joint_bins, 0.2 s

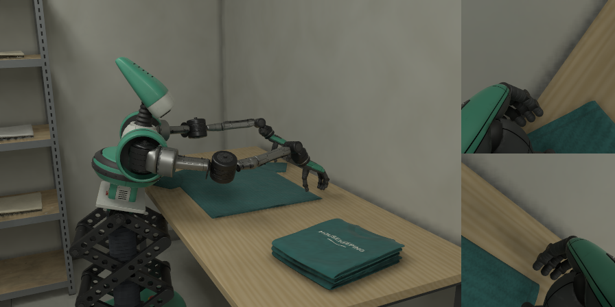R joints 93 14 -66 45 -124 59 -162, 777 -104 49, 4 1 -100, 98 20 4, 46, tips 15 16 124, 21 78 126, 4 78 125, -12 78 122, -28 80 109. L joints 96 31 -70 29 85 -54 -21, 777 355 45, 5 -1 -100, -97 23 -5, 47, tips 15 -16 124, 21 -78 125, 4 -78 125, -12 -78 122, -27 -81 109. Torso joints 153. Base. Camera 92 -1896 707, 18 95 -26, 98 -19 -2

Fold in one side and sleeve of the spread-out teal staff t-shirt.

123 132 127 135 128 127 131 123 128 128 128 128 128 128 128 128 128 128 128 128 128 128 128 125 127 129 126 129 127 123 125 128 128 128 128 128 128 128 128 128 128 128 128 128 128 128 128 128 128 128
